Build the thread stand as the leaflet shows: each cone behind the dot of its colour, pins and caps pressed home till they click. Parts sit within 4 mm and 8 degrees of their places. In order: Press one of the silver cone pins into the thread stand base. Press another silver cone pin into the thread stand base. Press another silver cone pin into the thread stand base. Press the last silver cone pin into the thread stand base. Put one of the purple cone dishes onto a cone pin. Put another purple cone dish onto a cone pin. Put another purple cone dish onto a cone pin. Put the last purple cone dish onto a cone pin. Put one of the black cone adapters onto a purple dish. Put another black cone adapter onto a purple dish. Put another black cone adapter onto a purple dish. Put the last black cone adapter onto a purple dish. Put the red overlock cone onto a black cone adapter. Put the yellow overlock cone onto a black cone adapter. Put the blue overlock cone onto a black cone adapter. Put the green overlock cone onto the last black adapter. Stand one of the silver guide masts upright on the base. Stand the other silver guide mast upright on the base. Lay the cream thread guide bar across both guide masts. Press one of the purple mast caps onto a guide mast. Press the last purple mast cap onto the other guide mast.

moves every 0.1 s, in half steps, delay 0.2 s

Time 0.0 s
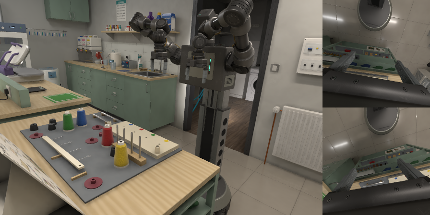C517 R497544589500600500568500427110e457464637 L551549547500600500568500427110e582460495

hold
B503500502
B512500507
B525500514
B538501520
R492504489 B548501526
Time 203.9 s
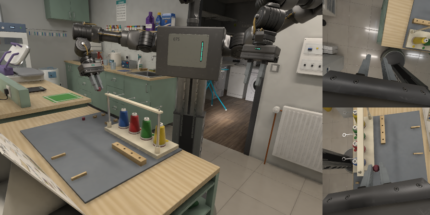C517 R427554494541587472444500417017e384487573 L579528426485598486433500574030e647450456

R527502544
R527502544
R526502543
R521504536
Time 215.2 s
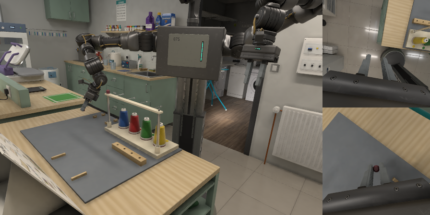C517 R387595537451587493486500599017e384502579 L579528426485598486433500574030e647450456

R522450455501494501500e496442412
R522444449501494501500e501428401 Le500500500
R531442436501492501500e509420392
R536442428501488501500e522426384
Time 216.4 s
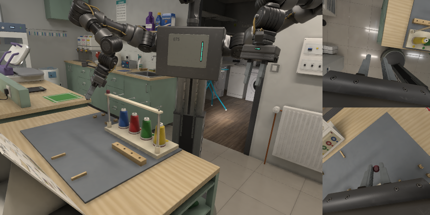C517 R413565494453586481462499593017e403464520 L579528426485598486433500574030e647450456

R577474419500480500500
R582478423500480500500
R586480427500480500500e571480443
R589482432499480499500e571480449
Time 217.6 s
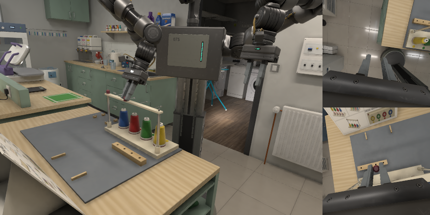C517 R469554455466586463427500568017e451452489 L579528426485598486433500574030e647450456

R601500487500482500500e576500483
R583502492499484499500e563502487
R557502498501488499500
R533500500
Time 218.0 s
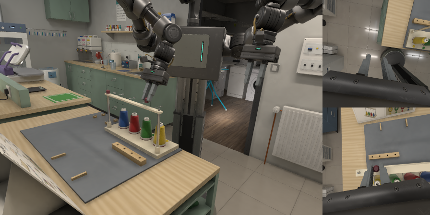C517 R490554452471586459418500558017e467452485 L579528426484598486433500574030e647450456

R516500501500498500500
R504500501499498499500
hold
R497500500500500500500
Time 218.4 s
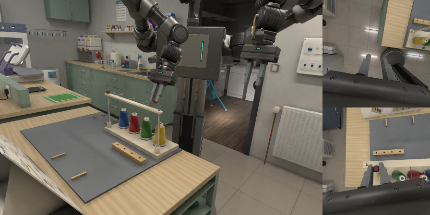C517 R495554452472587458417500555017e471452485 L579528426485598486433500574030e647450456

hold
R504500493
R512500475
R520502461
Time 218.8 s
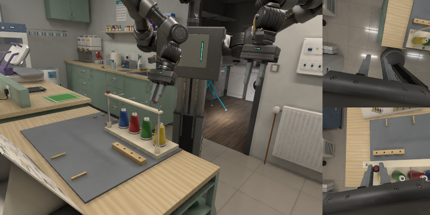C517 R495554451472587458417500555017e471452485 L579528426485598486433500574030e647450456

R521504459
R517506467
R508510483
R503514494
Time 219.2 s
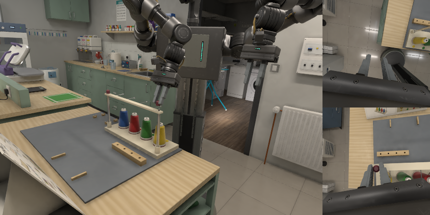C517 R499555444472587459417500555017e474455483 L579528426485598486433500574030e647450456

R500516500
R500512500
hold
R501502501
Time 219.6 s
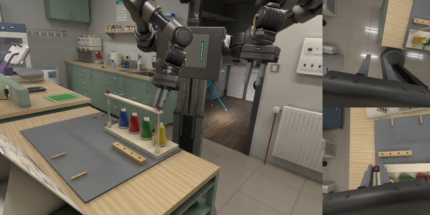C517 R499558443472587458417500555017e474457482 L579528426485598486433500574030e647450456

hold
hold
hold
hold
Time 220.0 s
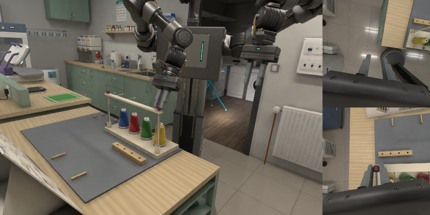C517 R499558443472587458417500555017e474458482 L579528426485598486433500574030e647450456

R499506501
R500510500
R500512500
R500510500
R499508501
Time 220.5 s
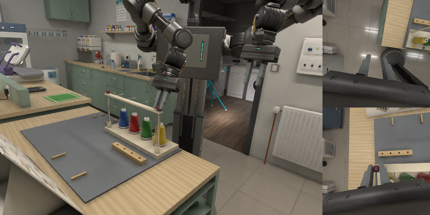C517 R499560443472587458417500555017e475459481 L579528426485598486433500574030e647450456

hold
hold
hold
R499500499
R499496499
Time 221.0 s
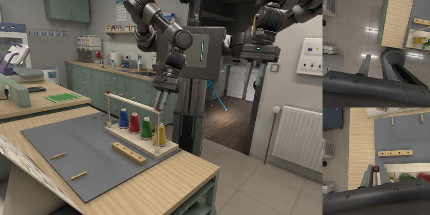C517 R499560443472586458417500555017e475459481 L579528426484598486433500574030e647450456

R499494499
hold
hold
hold
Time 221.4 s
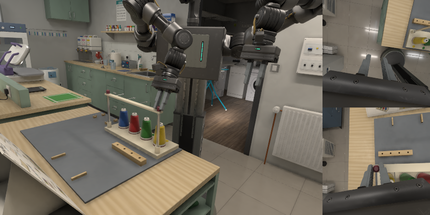C517 R499560443472587459417500555017e474459481 L579528426485598486433500574030e647450456

hold
R500500500
R500504500
R500508500
R499508501
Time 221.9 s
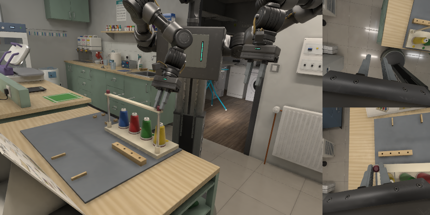C517 R499559443472587458417500555017e474459481 L579528426485598486433500574030e647450456

hold
hold
hold
R499506499500500500517
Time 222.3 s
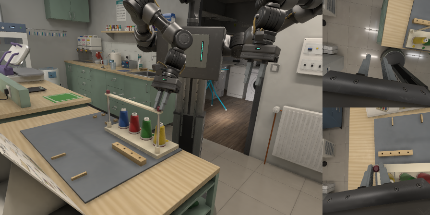C517 R499560443472586458417500555017e474459481 L579528426484598486433500574030e647450456

hold
hold
R500502500
R500498500
R499484501
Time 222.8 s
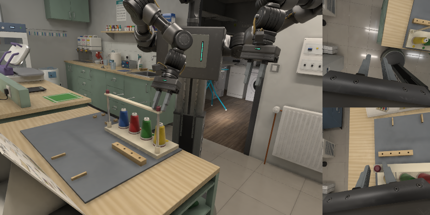C517 R499560443472586458417500555034e475460481 L579528426485598486433500574030e647450456

R499466501
R505456507e501464517
R513456515e509460519
R530458530
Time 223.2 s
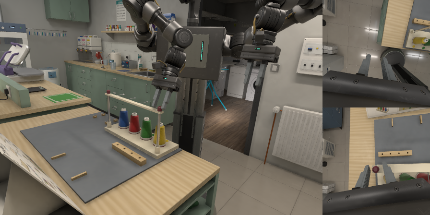C517 R499556443472586458417500555034e474455483 L579528426485598486433500574030e647450456

R542460543
R543466545
R537472539
R524480527
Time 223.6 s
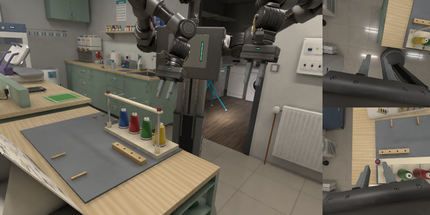C517 R505548450472586458417500555034e480448487 L579528426485598486433500574030e647450456

R515488516
R506496508
hold
R500500500
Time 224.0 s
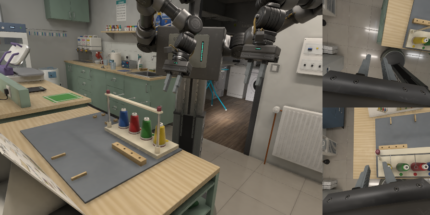C517 R510544455472586458417500555034e483445488 L579528426485598486433500574030e647450456

hold
hold
hold
hold
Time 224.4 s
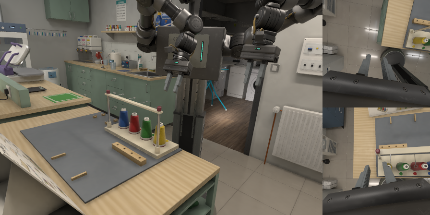C517 R510544455472586458417500555034e483445488 L579528426485598486433500574030e647450456

hold
hold
hold
hold
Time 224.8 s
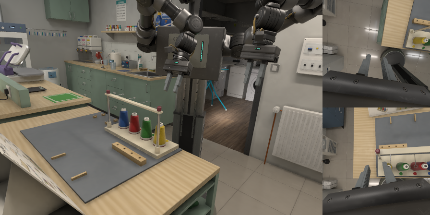C517 R510544455472586458417500555034e483445488 L579528426485598486433500574030e647450456

done
